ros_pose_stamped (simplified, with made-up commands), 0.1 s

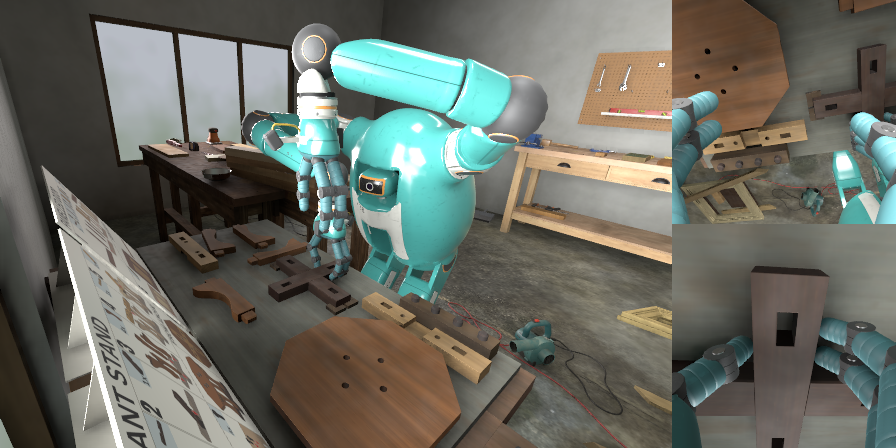R 384 77 838, 6 4 -100, -11 99 4, 45, tips 0 -31 144, 12 32 146, -12 30 146. L 544 228 1066, 1 5 -100, -27 -96 -5, 97, tips 0 59 146, 12 -55 147, -12 -55 147. Base. Camera 870 629 1248, -63 -69 -36, -75 66 5
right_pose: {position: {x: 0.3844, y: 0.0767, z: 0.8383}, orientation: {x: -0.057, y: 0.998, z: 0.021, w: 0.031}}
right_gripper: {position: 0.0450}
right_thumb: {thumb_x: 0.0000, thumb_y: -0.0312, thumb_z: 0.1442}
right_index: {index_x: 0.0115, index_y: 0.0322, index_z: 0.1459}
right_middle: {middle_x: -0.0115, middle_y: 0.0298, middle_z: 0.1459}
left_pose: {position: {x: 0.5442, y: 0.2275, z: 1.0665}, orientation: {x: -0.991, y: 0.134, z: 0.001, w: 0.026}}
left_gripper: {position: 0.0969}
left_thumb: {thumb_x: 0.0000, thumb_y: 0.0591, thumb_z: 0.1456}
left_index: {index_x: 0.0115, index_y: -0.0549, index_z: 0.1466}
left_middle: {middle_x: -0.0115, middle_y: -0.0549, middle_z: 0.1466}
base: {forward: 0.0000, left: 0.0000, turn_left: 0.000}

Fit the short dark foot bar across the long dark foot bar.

right_pose: {position: {x: 0.3847, y: 0.0755, z: 0.8653}, orientation: {x: -0.057, y: 0.998, z: 0.021, w: 0.031}}
right_gripper: {position: 0.0566}
right_thumb: {thumb_x: 0.0000, thumb_y: -0.0370, thumb_z: 0.1447}
right_index: {index_x: 0.0115, index_y: 0.0365, index_z: 0.1459}
right_middle: {middle_x: -0.0115, middle_y: 0.0360, middle_z: 0.1459}
left_pose: {position: {x: 0.5612, y: 0.1794, z: 1.0454}, orientation: {x: -0.967, y: 0.250, z: 0.007, w: 0.047}}
left_gripper: {position: 0.0813}
left_thumb: {thumb_x: 0.0000, thumb_y: 0.0527, thumb_z: 0.1456}
left_index: {index_x: 0.0115, index_y: -0.0430, index_z: 0.1466}
left_middle: {middle_x: -0.0115, middle_y: -0.0430, middle_z: 0.1466}
base: {forward: 0.0000, left: 0.0001, turn_left: 0.000}
